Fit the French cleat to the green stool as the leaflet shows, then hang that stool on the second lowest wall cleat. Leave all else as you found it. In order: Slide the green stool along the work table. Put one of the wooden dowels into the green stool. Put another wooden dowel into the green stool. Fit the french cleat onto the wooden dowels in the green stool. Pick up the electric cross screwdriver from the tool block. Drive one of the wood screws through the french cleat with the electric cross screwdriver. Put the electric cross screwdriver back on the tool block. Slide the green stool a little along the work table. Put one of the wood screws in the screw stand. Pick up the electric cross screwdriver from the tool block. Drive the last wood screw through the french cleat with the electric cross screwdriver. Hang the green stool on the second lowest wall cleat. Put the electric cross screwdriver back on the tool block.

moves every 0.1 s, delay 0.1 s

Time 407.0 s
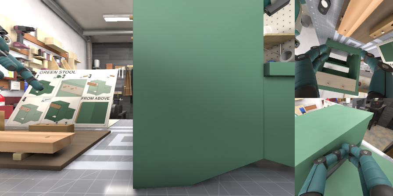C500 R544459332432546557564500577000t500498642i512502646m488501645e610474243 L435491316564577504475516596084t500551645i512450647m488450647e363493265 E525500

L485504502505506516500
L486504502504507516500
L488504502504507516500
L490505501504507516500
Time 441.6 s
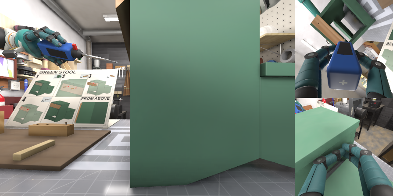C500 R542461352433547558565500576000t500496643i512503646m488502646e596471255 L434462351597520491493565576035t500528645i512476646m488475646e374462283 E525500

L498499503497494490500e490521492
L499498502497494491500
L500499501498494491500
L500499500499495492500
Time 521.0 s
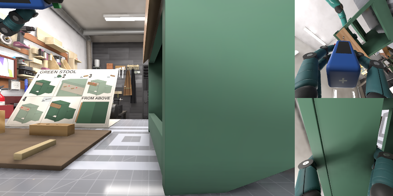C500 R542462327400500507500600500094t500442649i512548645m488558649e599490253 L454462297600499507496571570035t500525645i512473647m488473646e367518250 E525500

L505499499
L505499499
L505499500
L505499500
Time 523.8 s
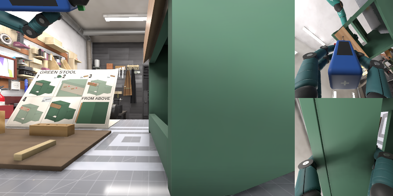C500 R543463327400500509500600500094t500442649i512548645m488558649e599491253 L463462298600499507496571570035t500526645i512474646m488474646e366515255 E525500

L508499499t500463481i500529490m500529490
L509499499
hold
L509500498
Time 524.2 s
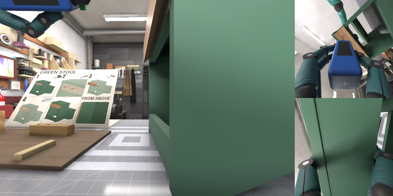C500 R544463327400500508500600500094t500442649i512548645m488558649e599490253 L464462298600499507496571570035t500526645i512473646m488473646e366514255 E525500

L509500499
hold
L508500499
L509500499
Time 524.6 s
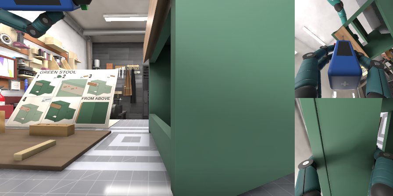C500 R544463327400500508500600500094t500442649i512548645m488558649e599490253 L464462298600499507496571570035t500525645i512473646m488473646e366514256 E525500

hold
L509500499
L509500499
L509501498
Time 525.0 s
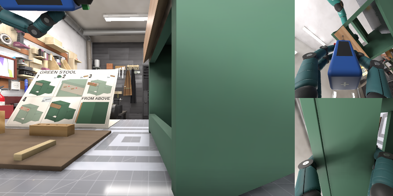C500 R544463327400500508500600500094t500442649i512548645m488558649e599490253 L465462298600499507496571570035t500525645i512473646m488473646e366514256 E525500

L509501498
L509500499
hold
L509500499
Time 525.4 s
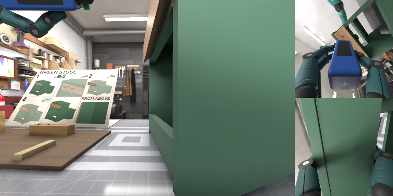C500 R544463327400500508500600500094t500442649i512548645m488558649e599490253 L466462298600499506496571570035t500525645i512473646m488473646e366514256 E525500

hold
L509501499
hold
L509500499
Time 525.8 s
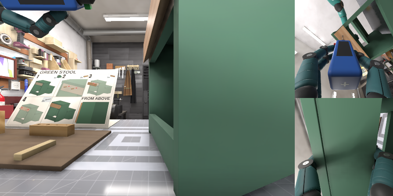C500 R544463327400500508500600500094t500442649i512548645m488558649e599490253 L466462298600499506496572570035t500525645i512473646m488473646e366513256 E525500

L509500500
hold
hold
L509500499
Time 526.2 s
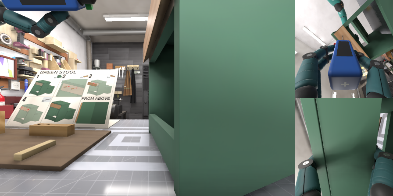C500 R544463327400500508500600500094t500442649i512548645m488558649e599490253 L466462298600499506496572570035t500525645i512473646m488473646e366513257 E525500

hold
Rt500533501 L509501499
hold
L509500499
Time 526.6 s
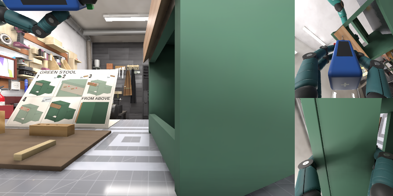C500 R544463327400500508500600500094t500442649i512548645m488558649e599490253 L467462298600499506497572570035t500525645i512473645m488473646e366513257 E525500

hold
hold
hold
hold
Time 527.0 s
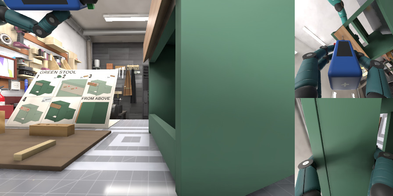C500 R544463327400500508500600500094t500442649i512548645m488558649e599490253 L467462298600499506497572570035t500525645i512473645m488473646e366513257 E525500

L509501500
hold
L508500499
L508500499
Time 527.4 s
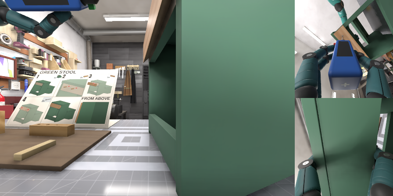C500 R544463327400500508500600500094t500442649i512548645m488558649e599490253 L467462298600499506497572570035t500525645i512473645m488473646e366513257 E525500

L509500499
hold
hold
L509501500
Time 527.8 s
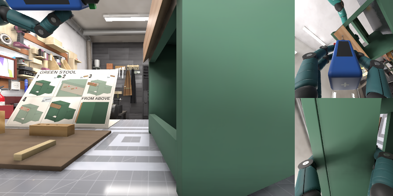C500 R544463327400500508500600500094t500442649i512548645m488558649e599490253 L468462298600499506497572570035t500525645i512473645m488473646e366512257 E525500

hold
hold
L508500499
L509500499
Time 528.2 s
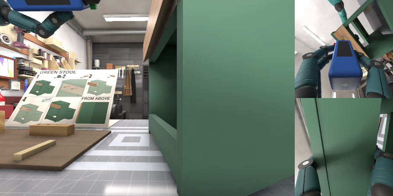C500 R544463327400499508500600500094t500442649i512548645m488558649e599490253 L468462298600499506497572570035t500525645i512473645m488473646e366512258 E525500

L509500499502499501500
hold
hold
L509501499
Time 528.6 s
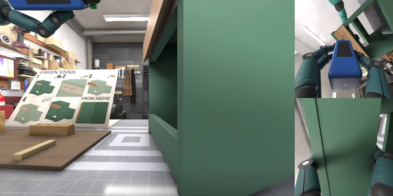C500 R544463327400499508499600500094t500442649i512548645m488558649e599490253 L468462298600499506497572569035t500525645i512473645m488474646e366512258 E525500

hold
hold
R493499500 L498501500
R495499500 L487500500
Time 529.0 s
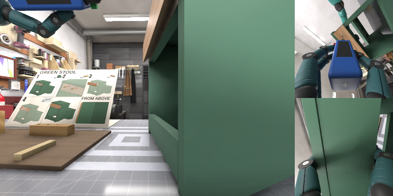C500 R544463327400499508499600500094t500442649i512548645m488558649e599490253 L468462298600499506497572570035t500525645i512473645m488473646e366512258 E525500

R496499500 L478499502
R498499501500500500500 L472499502502499501500
L466499506504502506500
L461500512507506511500
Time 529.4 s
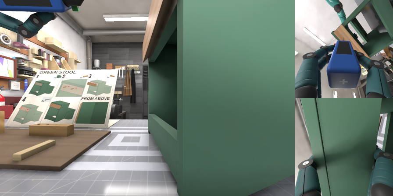C500 R544463327400500507500600501094t500442649i512548645m488558649e598490253 L458462299600501506495570572035t500525645i512473646m488473646e366516254 E525500

L463501523509507514500
L467502534509507514500
L472502542508506514500
L476502546508505514500
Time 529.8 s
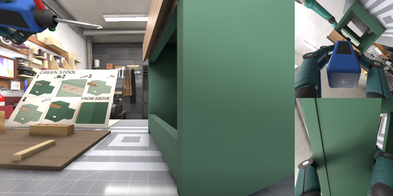C500 R544463327400499507500600500094t500442649i512548645m488558649e598490253 L441463313597523497489557581035t500525645i512473646m488473646e365504265 E525500

L479502547509504515500
L480502547509503515500
L481502544509503515500
L482501543509503516500t500464482i500531488m500530489
